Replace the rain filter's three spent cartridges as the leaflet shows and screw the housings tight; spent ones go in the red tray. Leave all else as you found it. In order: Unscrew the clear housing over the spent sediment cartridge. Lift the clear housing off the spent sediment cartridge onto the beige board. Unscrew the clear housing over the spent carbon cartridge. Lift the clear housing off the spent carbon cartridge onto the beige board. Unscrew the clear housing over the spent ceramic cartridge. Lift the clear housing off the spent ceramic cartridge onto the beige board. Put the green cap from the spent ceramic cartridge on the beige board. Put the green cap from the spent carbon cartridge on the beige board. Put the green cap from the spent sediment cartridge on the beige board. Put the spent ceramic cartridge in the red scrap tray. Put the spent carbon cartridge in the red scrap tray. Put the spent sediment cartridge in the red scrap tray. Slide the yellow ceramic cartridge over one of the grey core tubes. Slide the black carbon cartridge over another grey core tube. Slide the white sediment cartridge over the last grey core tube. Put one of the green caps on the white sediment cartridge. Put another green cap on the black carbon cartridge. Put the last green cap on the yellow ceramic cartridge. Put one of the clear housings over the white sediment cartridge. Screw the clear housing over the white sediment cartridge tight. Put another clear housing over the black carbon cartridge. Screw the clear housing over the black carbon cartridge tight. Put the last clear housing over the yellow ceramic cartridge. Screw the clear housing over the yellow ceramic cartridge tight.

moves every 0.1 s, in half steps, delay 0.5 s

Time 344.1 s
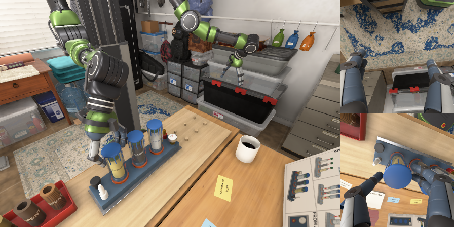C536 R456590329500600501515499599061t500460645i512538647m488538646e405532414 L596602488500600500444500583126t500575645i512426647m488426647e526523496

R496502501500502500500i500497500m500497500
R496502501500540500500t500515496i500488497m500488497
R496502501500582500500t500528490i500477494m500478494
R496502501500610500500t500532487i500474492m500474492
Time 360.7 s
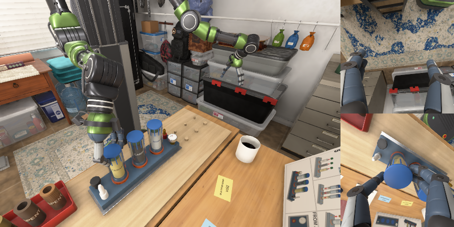C536 R456591328500600500514500599048t500468645i512533646m488533647e405532414 L596602488500600500444500583126t500575645i512426647m488426647e526523496

hold
Rt500520495i500486497m500479495
hold
Rm500480495
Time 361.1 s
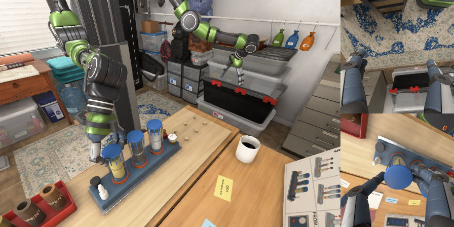C536 R456591329500600500532500595047t500468645i512532646m488534647e407531412 L596602488500600500444500583126t500575645i512426647m488426647e526523496

Rt500510498i500493499m500490498
R504500498500504498500t500501500i500499500m500500501
Rt500499500i500501500m500501500
R502500500t500497500i500502500m500503500
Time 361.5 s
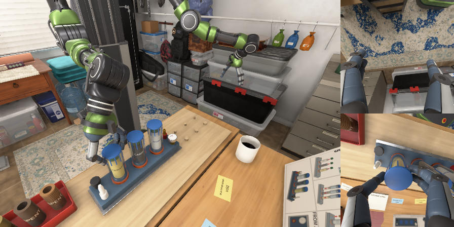C536 R455591329500600501541500591047t500468645i512532646m488534647e408530411 L596602488500600500444500583126t500575645i512426647m488426647e526522495

Rt500496500i500503500m500504500
Rt500492500i500506500m500507500
Ri500507500m500505500
Ri500505500
Ri500502500m500505499
R498490502m500505499
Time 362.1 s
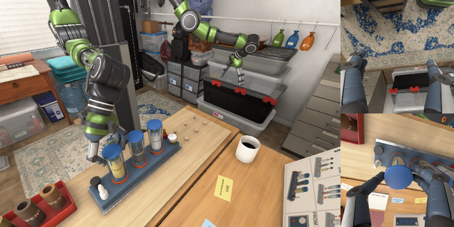C536 R456591328500600501542499591052t500466645i512535647m488536647e408530411 L596602488500600500444500583126t500575645i512426647m488426647e526522496

R498470502t500499501m500506499
R497444510t500492501i500507500m500514499
R495422523498498500500t500484500i500516500m500517500
R492416547t500477500i500523500m500521500
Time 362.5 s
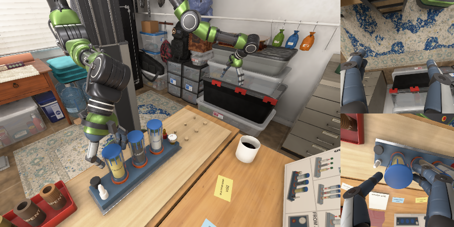C536 R456591328500600500543499590064t500459645i512541647m488538647e408530411 L596602488500600500444500583126t500575645i512426647m488426647e526523496

R487420574t500474499i500524500m500523500
R486430595t500483500i500515500m500516500
R485438607t500490500i500511500m500510500
R487448602t500496500i500505500m500503500
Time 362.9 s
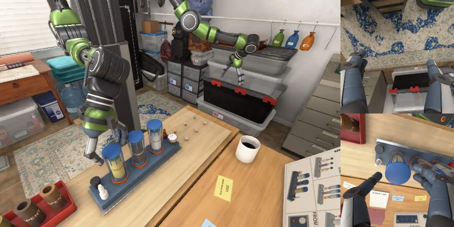C536 R456584329500600500543500590074t500454646i512544647m488547646e407531413 L596602488500600500444500583126t500575645i512426647m488426647e526523496

R487458590
R489470570502498502500
R492480549
R494488531
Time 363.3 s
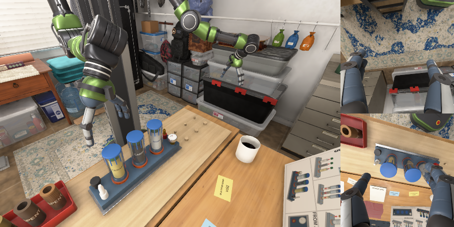C536 R455571340501600499542501591124t500429645i512569647m488571646e404535420 L596602488500600500444500583126t500575645i512426647m488426647e526523496

R494494519502500500500
R495498511
hold
hold
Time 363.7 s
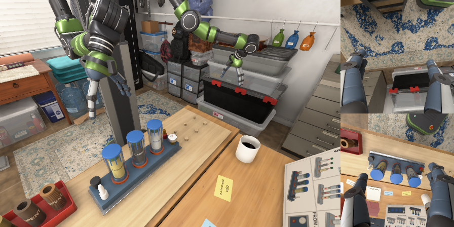C536 R453562358500600499541501591126t500425645i512574647m488574646e399539429 L596602488500600500444500583126t500575645i512426647m488426647e526522496

hold
hold
hold
hold
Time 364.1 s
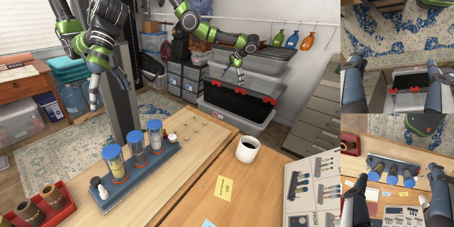C536 R452560362500600500541500591126t500425645i512574647m488574646e399539430 L596602488500600500444500583126t500575645i512426647m488426647e526522495

hold
hold
hold
hold
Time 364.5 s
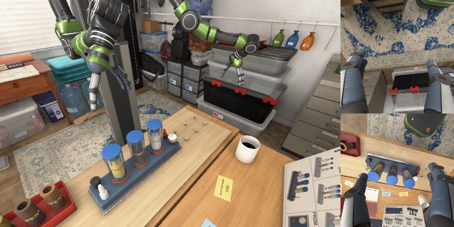C536 R452560362500600500541500591126t500425645i512574647m488574646e399539430 L596602488500600500444500583126t500575645i512426647m488426647e526523496

hold
hold
hold
hold
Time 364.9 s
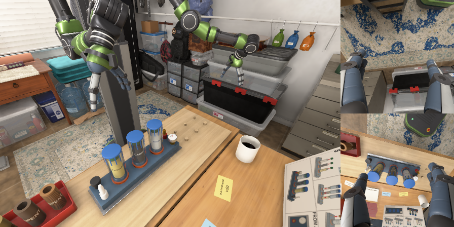C536 R452560362500600500541500591126t500425645i512574647m488574646e399539430 L596602488500600500444500583126t500575645i512426647m488426647e526523496

done
